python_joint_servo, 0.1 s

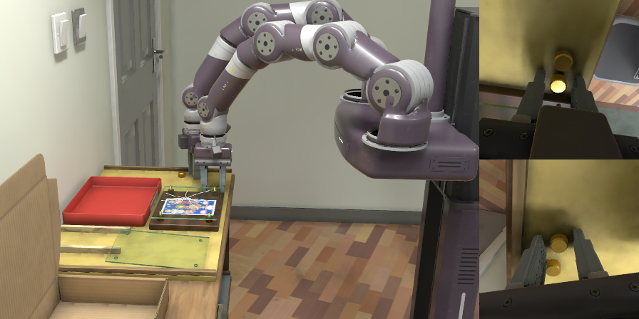R joints 8 49 35 63 0 33 -29, 516 -251 27, -1 0 -100, -37 93 0, 36. L joints -39 63 18 59 0 41 -52, 455 -124 27, -1 1 -100, -100 1 1, 36. Torso joints 750. Base. Camera 338 1366 613, 3 -95 -32, -100 -4 1
right.servo_j([0.135, 0.858, 0.604, 1.101, 0.000, 0.582, -0.513])
right.gripper.move(0.036)
left.servo_j([-0.673, 1.096, 0.315, 1.033, -0.008, 0.708, -0.901])
left.gripper.move(0.036)
torso.move(0.750)
base.move(0.000, 0.000, 0.000)

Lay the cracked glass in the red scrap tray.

right.servo_j([0.134, 0.851, 0.604, 1.106, 0.000, 0.585, -0.514])
left.servo_j([-0.673, 1.087, 0.316, 1.039, -0.009, 0.709, -0.899])
